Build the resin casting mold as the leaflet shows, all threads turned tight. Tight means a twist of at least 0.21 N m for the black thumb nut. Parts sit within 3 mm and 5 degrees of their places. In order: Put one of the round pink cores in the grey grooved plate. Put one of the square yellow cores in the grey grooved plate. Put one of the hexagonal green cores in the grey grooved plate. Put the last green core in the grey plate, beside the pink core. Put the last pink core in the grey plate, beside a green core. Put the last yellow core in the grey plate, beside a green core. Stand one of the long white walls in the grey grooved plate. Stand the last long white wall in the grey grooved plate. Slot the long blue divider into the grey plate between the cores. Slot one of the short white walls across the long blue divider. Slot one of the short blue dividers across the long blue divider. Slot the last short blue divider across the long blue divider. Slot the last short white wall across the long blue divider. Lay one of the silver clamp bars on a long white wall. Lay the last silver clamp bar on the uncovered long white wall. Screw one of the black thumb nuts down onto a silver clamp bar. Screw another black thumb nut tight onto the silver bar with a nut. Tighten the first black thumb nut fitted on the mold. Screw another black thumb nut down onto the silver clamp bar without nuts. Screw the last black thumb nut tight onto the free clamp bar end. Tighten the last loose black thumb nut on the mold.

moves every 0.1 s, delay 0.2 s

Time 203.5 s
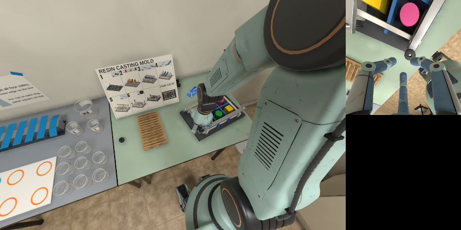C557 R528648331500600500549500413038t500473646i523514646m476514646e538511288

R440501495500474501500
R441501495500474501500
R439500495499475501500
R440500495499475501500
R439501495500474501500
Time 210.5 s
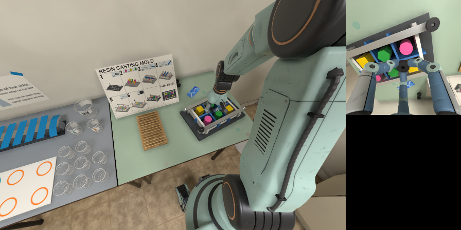C557 R558643357500600503403500523023t500481645i517509645m483510645e549515298

R553501514501469498500
R553501514500469498500
R553500514500470498500t500515493i483491490m517490491
R552501514501470498500
R547505512501472498500
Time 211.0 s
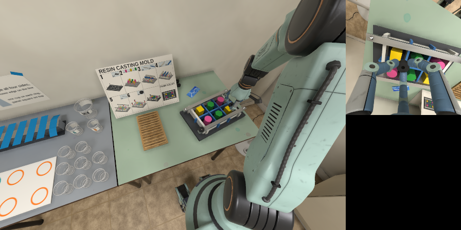C557 R587643364500600504406501466023t500481645i517509645m483510645e562520305

R541509511501476498500
R528513508501484498500
R515514504500491499500
R506509501
hold
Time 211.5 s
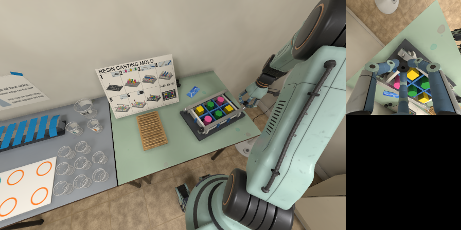C557 R606648369500600505425503434022t500481645i516510645m482510645e572528311

R500500500501500499500
hold
hold
R500501499
R501503499499500500500
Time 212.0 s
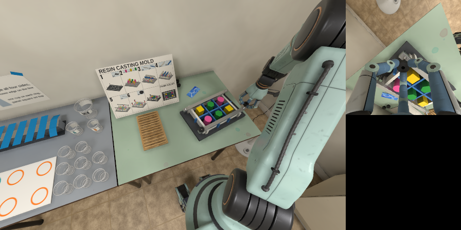C557 R607649369501600505426504433022t500481645i516510645m482510645e572528312

R502503499
R502503499499500500500
R501504499
R501506499
R500506500
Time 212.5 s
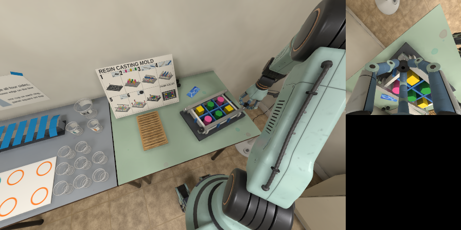C557 R607651369501600504426503433022t500481645i516510645m482510645e573529313

R500506500
R500506500
R500506500
hold
R500501500
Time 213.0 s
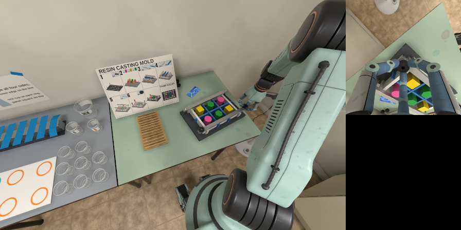C557 R608654369501600504426503433022t500481645i516510645m482510645e574531314

hold
hold
R500500500499525501500t499514493i484491492m518490491
R499500500499549502500
R499501500499557502500
R499501500499558501500
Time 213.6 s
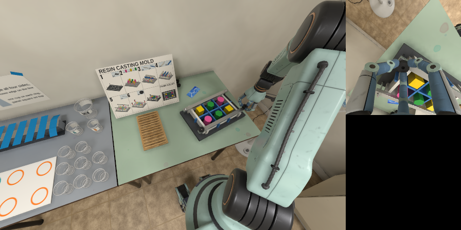C557 R607654369501600503407502464023t500481645i516510645m483510645e574531314

R499501501499559501500
R500501501499558501500
R500501501499558501500
R500501501498559501500
R500501501499558501500t499513494i483492491m516489491
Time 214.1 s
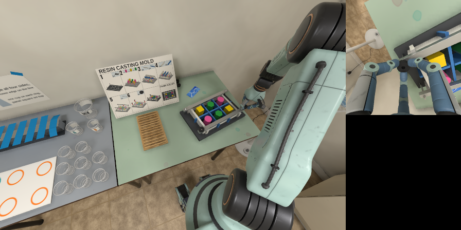C557 R607655369501600501426500567023t500481645i517509645m483511645e574532315

R500501501500558500500
R500501501500559500500
R501501501499559500500
R501501501499559500500
R501501501500558499500
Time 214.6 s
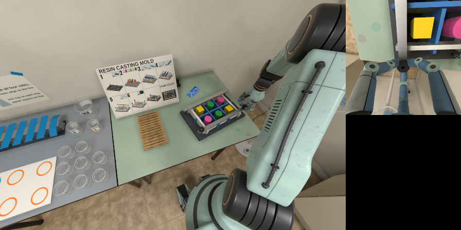C557 R607655369500600500526500596023t500481645i517509645m483510645e574532316

R501501501500558499500
R501501500500558500500
R502501500500559500500
R502501500500558500500
R501501500500558500500
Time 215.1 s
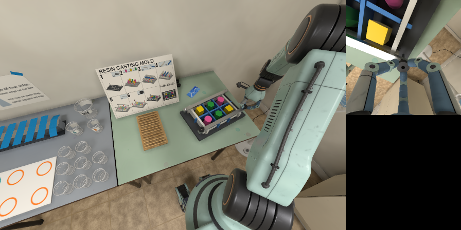C557 R607655369500600500598500520023t500481646i517509645m483510645e574532316

R501501499499558500500
R501501499499559499500
R501501499499559499500
R501501499500559500500
R501501499500558500500t499511495i487495494m512492494
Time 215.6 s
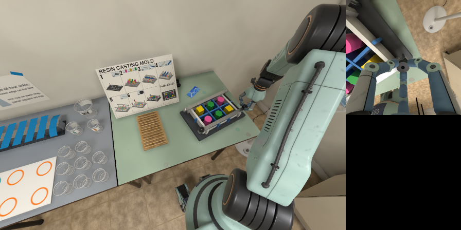C557 R608655369500600500562500422023t500481646i517509645m483510645e574532316

R500501499499558499500t500504498i496498498m504497498
R500501499499550499500t500499500i501500500m499501500
R500501499500510500500t500497500i503501500m498502500
R500501500500466500500t500496500i503502500m497502500
R500500501500446500500i503502500
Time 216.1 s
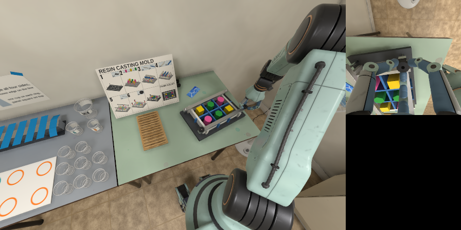C557 R608655369500600500488500401026t500479646i518510645m481511646e574532315

R500500501500442501500
R500500500501442501500t500499500
R500500500501442500500t500498501i502501501m499501501
R499499500501441500500i502501501m498501501
R499500500500441500500t500498501i502502501
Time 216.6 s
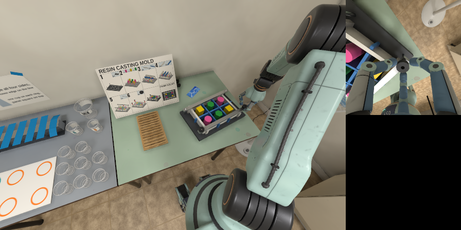C557 R608655369500600500581500441033t500475646i521512646m479512646e574532316

R500500500500442500500
R500500500500442501500
R500500500500442501500
R500500500500442500500
R500500500501442500500
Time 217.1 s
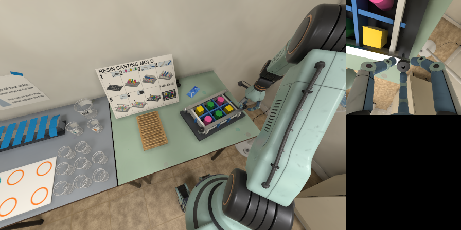C557 R607655369500600500589500546037t500474647i523513646m477513647e574532316

R500500500501442501500
R500500500500442501500
R500500500500442500500
R500500500500442500500
R500500500500442500500
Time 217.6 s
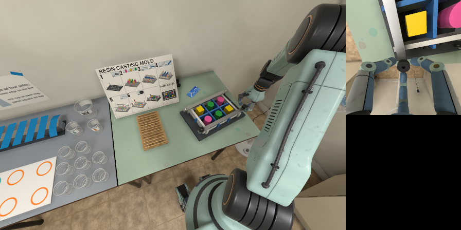C557 R607655369500600500500500600037t500474647i523514646m477513647e574532316

R500500500500442500500
R500500500501442500500
R500500500501442501500
R500499500500442501500
R500500500500442500500
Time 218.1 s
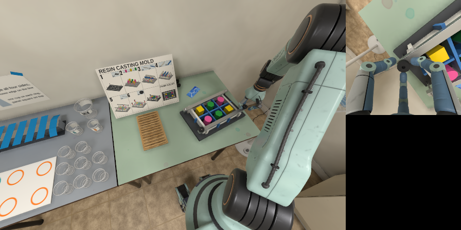C557 R607655369500600500411500545037t500474647i523514646m477513647e574532315

R500500500501442500500t500505500i496497500m504497500
R500500500501442500500
R500500500500446500500t500506500m505497500
R500500500500467500500t500501500i499500500m501500500
R500500500500488500500t500505498i494497497m506497497
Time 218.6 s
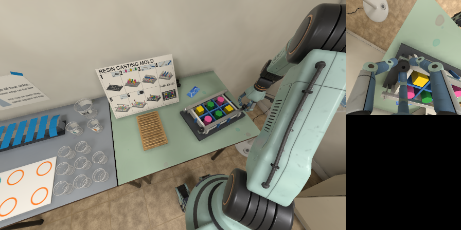C557 R607655369500600500418500442028t500478647i520511647m481511647e574532316

Rt500510496i488493494m513493494
Rt500514493i483490491m518490490
R500499500500505500500t500515493i483490491m518490490
R500499500500525500500t500514494
R500499500500546500500t500513494i484492492m517490491
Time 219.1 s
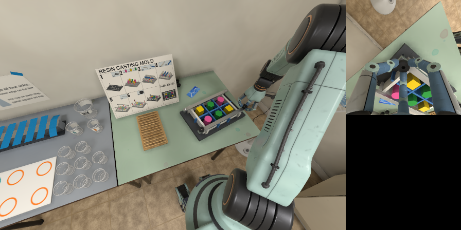C557 R607655369500600500423500436023t500481646i517509645m483510646e574532316

R499499500500556500500t500510495i486494494m514491493
R499499500499558499500t500512495i485493493m515490492
R500499500499558499500i484493492
R500500501500558500500
R500500501500558500500t500512495i485494493m514490493
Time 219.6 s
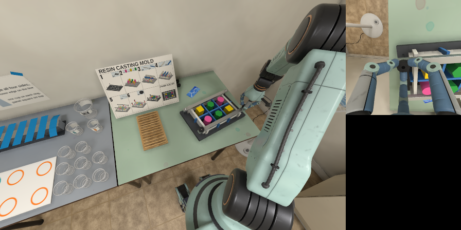C557 R607655369500600499405500530023t500481646i517509646m483510646e574532316

R500499501500559500500t500511495i485495493m513491493
R500499501500558500500t500510495i486495494m512491493
R501500501499558500500i487496494
R501500501499558500500m511492494
R501499500500558499500
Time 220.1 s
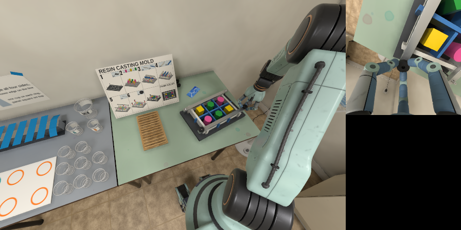C557 R607655369500600500484500599023t500480646i518509646m483510646e574532316

R501499500500559499500t500512495i486496494m512492494
R501500500500558500500i485495493m513491493
R501500500500559500500
R501499500499558500500
R501499500499558500500
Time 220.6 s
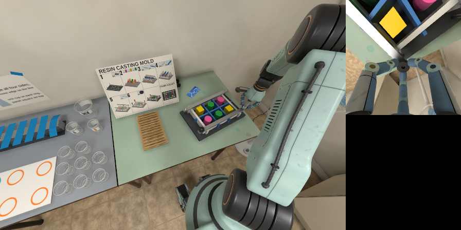C557 R607655369500600500581500559023t500480646i517509645m483509646e574532316

R501500499500558499500
R501500499500558499500i487496494m513492493
R501500499500558500500
R501500499499559500500
R500499499499559500500
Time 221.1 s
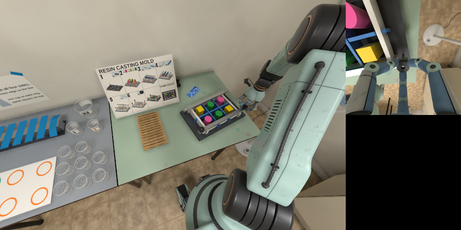C557 R608655369500600500590500456023t500480646i517509645m483509646e574532316

R500500499500558499500
R500500499500558499500t500508496i491497496m509494495
R500499499499558500500t500503499i497499499m503498499
R500500499499550500500t500499500i501500500m499500500
R500500500500510500500t500497500i503502500m497501500
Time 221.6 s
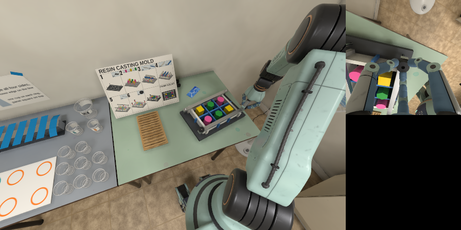C557 R607655369500600500501500400024t500480646i517509645m482509646e574532316

R500499500500466500500t500495500i504503500m496502500
R500500500500446500500
R500500500501441500500i502501500
R500500500501442501500t500498500i502501500m499502500
R500500500500442501500i502501501
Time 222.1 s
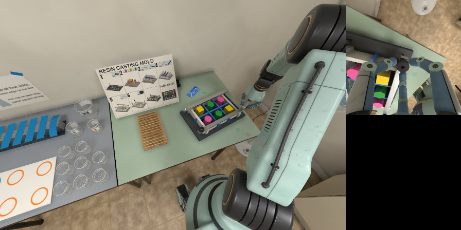C557 R607655369500600500549500413034t500475647i521512646m478511646e574532315

R500500501500442500500
R500500501501442500500m499501500
R500500500501442500500
R500500499500442500500
R500500500500442501500
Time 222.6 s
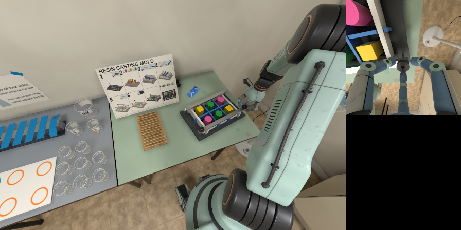C557 R608655369500600500600500503037t500473647i523513646m477513646e574532316

R500500500500442501500
R500500500500442500500
R500500500500442500500
R500500500500441501500
R500500500501441501500
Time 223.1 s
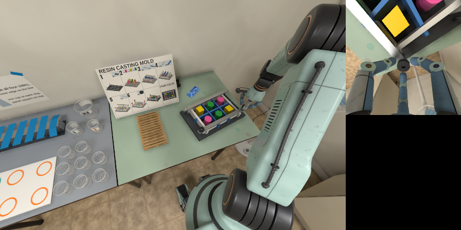C557 R607655369500600500543500590037t500473647i523513646m477513646e574532316

R500500500501442500500
R500500500500443500500
R500500500500442500500
R500500500500442500500
R500500500500442500500
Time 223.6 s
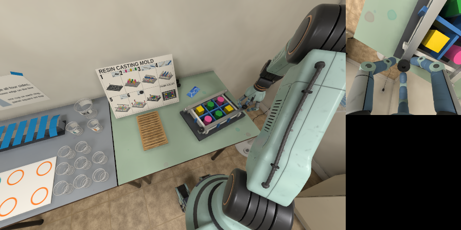C557 R607655369500600500438500579037t500473647i523513646m477513646e574532316

R500500500501442501500
R500500500501442501500
R500500500500442500500t500505500i496498500m504498500
R500500500500442500500
R500500500500446500500t500505500i496498500m504498500
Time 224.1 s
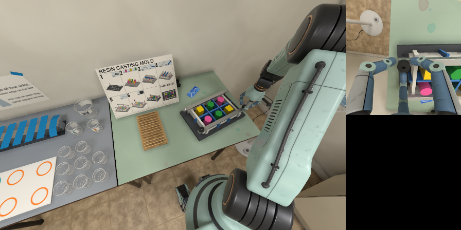C557 R607655369500600500402500481036t500474647i523513647m477513646e574532316

R500500500501466500500t500504500i496498500m504498500
Rt500503499i497498499m503498499
Rt500507497i491495496m509495496
Rt500513494i485491492m516491492
R500500500500504500500t500513494i484491491m516491491
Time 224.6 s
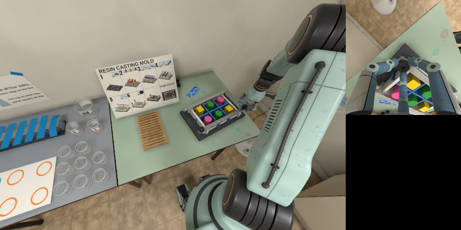C557 R607655369500600500425500434025t500480646i518510646m481510646e574532316

R500500500499524500500t500513494m516491491
R500500500499546500500
R499499500500556500500t500512495m515490492
R499499500500558499500i483493492
R500499500499559499500
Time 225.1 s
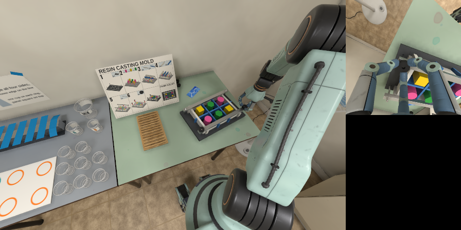C557 R607655369500600500401500486023t500481646i517508646m483511645e574532316

R500499500499558500500
R500500500500558500500
R500500500500559500500i484495492m513490492
R500499501500558500500
R500499501500558500500t500510495i485495493m512490493
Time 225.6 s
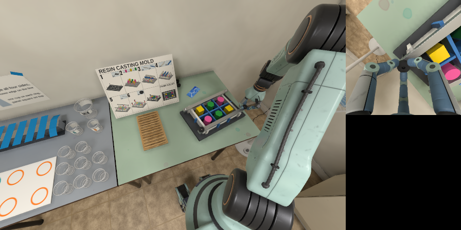C557 R607655369500600500443500582023t500481646i517509646m483511645e574532316

R500500501500558499500
R501500501499558499500i486495493
R501499501499558500500i485495493
R501500501500558500500
R501500500500558500500t500513494i484495492m514491492
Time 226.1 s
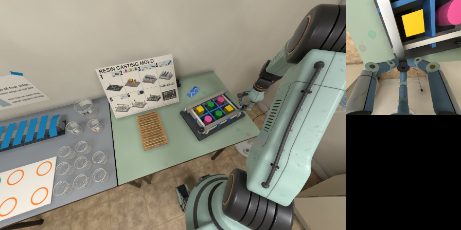C557 R607655369500600499547501588023t500480646i517509646m483510645e574533316

R501499500500558500500m515491492
R501500500500558499500
R501499500499558499500i484495492m515490492
R501499499499559500500
R501500499500558500500
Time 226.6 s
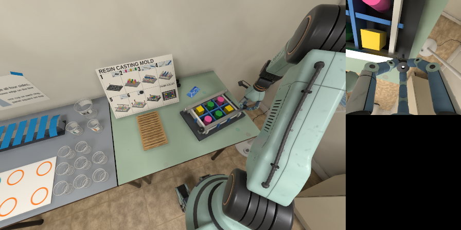C557 R607655369500600500600500498023t500480646i516509645m482509646e574533316

R501499499500558499500
R501499499499558499500
R500500499499558500500
R500500499500558500500t500510496i488496495m512493494
R500499499500559499500t500503498i496498498m504497498
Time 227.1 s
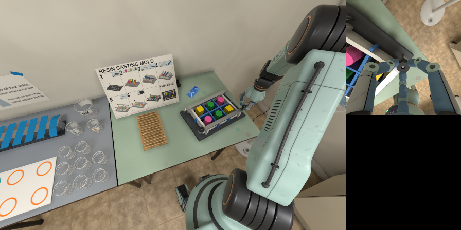C557 R608655369500600499544500410023t500480646i516509645m482509646e575533316

R500499499499550499500t500499500i501500500m499500500
R500500500500511500500t500497500i503502500m497501500
R500500500500467500500t500496500i504503500m496502500
R500500500500448500500i503502500
R500500500500444501500
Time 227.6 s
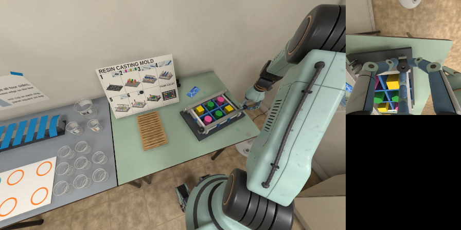C557 R608655369500600500505500400029t500477646i519510646m479510646e574533316

R500500500501444501500t500498500i502502500m499501500
R500500500501443500500m499501500
R499500500500444500500i502502501m499502501
R499500500500444500500t500499501
R500500500500444501500
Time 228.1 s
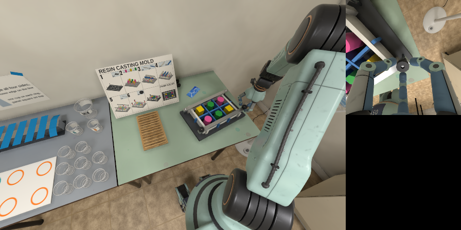C557 R607655369500600500590500456035t500474646i522513646m477512646e574532316

R500500500500444501500
R500500500501444501500
R500500500501444500500
R500500500501444500500
R500500500500443500500
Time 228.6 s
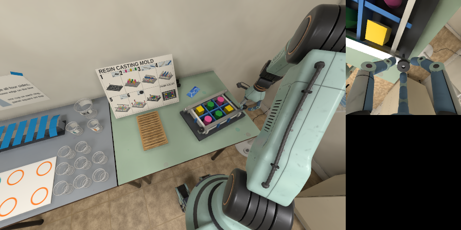C557 R607655369500600500582500557038t500473647i523513647m476514647e574532316

R500500500500444500500
R500500500500445501500
R500500500500444501500
R500500500500444500500
R500500500501444500500
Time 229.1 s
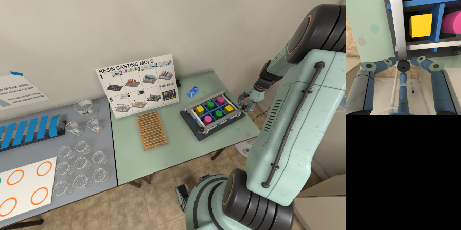C557 R607655369499600500490500599038t500473647i523513647m476514647e574533316

R500500500501444500500
R500500500500444500500
R500500500500444500500t500506500i496497500m505497500
R500500500500444500500
R500500500500448500500t500506500i495497500m505497500
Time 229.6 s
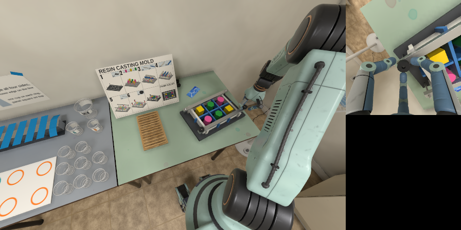C557 R607655369500600500408500539036t500474647i522513647m477513647e574532316

R500500501500467500500t500503499i497499499m503498499
R500500500500488500500t500507497i492496496m508495496
Rt500510495i488493493m513493493
Rt500507497i491494496m510496496
Rt500507497i491494496m511496495
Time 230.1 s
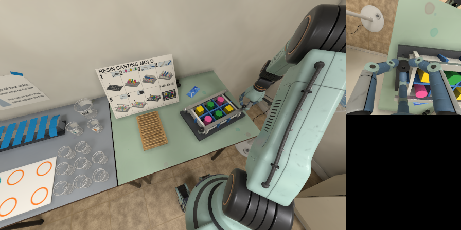C557 R607655369500600500401500489024t500481646i517510645m482509646e574533316

R500499500t500509496i489493495m513495494
R500499500500513500500i488492494m514494494
R500499499500534500500
R500499499500548500500i488493494m512494494
R499499499500552500500t500510496i487493494m513493494
R499499500500553500500t500511495i485492492m515492492
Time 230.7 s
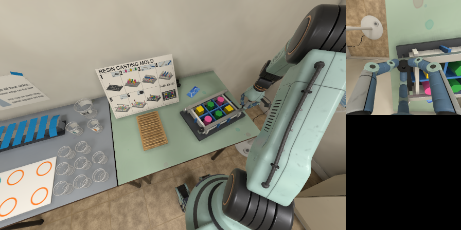C557 R607655369500600500405500532023t500481646i518509646m483510646e574533316

R499499500499553500500t500513494i483491491m517491491
R500499500499554500500t500514494i482491491
R500499500500553500500
R499499500500553499500
R499499500500553499500
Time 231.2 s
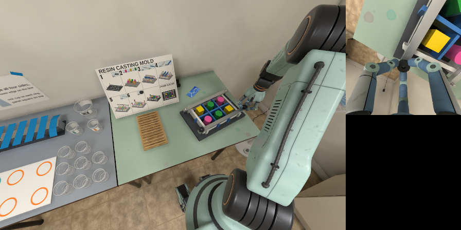C557 R607655369500600500477500597023t500481646i518509646m483509646e574533316

R500499501500553500500
R500499501500553500500
R500499501500554500500
R500499501500553500500
R501499501499553500500
